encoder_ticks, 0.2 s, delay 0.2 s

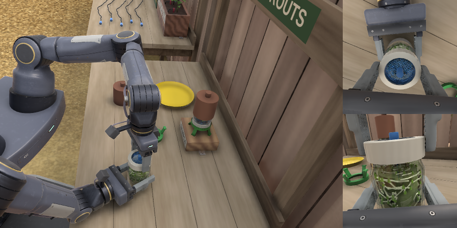R joints 20 70 13 104 111 61 -10, 548 -15 51, 60 80 0, 80 -60 0, 70. L joints 3 75 69 69 102 -94 -76, 537 -29 121, 0 0 -100, -67 74 0, 69. Torso joints 516. Camera 694 -566 764, -12 76 -63, 96 25 12
2277,2842,2191,3227,3313,2739,1932,70,2080,2904,2835,2834,3207,977,1185,69,516

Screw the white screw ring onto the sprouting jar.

2276,2842,2191,3225,3315,2737,1934,60,2083,2923,2860,2834,3183,958,675,80,516
